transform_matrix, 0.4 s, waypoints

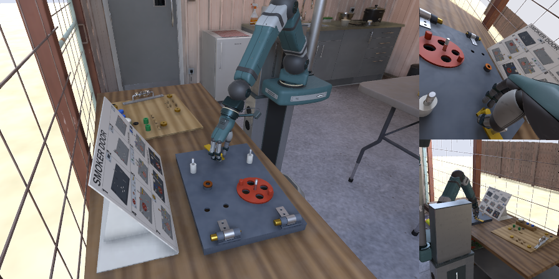R 395 -505 49, 0 0 -100, 53 -85 0, 23, tips 14 27 124, 23 65 125, 7 65 125. Base. Camera 1078 -795 581, -80 29 -53, 33 94 1
matrix: 0.848 0.530 0.001 0.395 0.530 -0.848 0.001 -0.505 0.001 -0.001 -1.000 0.049; gripper: 0.023; thumb: 0.014 0.027 0.124; index: 0.023 0.065 0.125; middle: 0.007 0.065 0.125
base: 0.000 0.000 0.000

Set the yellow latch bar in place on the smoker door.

matrix: 0.850 0.527 0.001 0.393 0.527 -0.850 0.002 -0.506 0.002 -0.001 -1.000 0.088; gripper: 0.022; thumb: 0.015 0.028 0.124
